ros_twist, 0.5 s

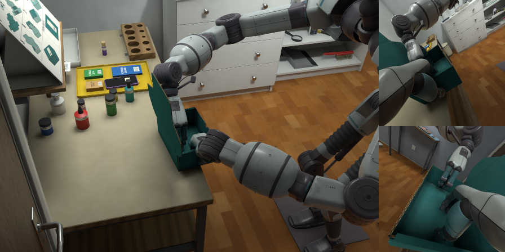R 762 -65 823, 0 0 -100, 5 100 0, 55, tips 21 18 153, 30 92 154, 5 94 154. L 713 92 832, 1 -10 -99, -12 99 -10, 4, tips 22 -59 151, 30 -82 153, 6 -83 153. Base. Camera 1041 1092 1913, -20 -73 -66, -97 25 2

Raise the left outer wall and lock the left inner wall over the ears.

right_twist: {linear: {x: 0.000, y: 0.000, z: 0.000}, angular: {x: 0.00, y: 0.00, z: 0.00}}
right_gripper: {position: 0.051}
right_thumb: {thumb_x: 0.000, thumb_y: 0.000, thumb_z: 0.000}
right_index: {index_x: 0.000, index_y: 0.000, index_z: 0.000}
right_middle: {middle_x: 0.000, middle_y: 0.000, middle_z: 0.000}
left_twist: {linear: {x: 0.000, y: 0.002, z: 0.004}, angular: {x: -0.19, y: -0.02, z: 0.02}}
left_gripper: {position: 0.000}
left_thumb: {thumb_x: -0.002, thumb_y: 0.002, thumb_z: 0.000}
left_index: {index_x: 0.000, index_y: 0.000, index_z: 0.000}
left_middle: {middle_x: 0.000, middle_y: 0.000, middle_z: 0.000}
cmd_vel: {linear: {x: 0.000, y: 0.000}, angular: {z: 0.000}}
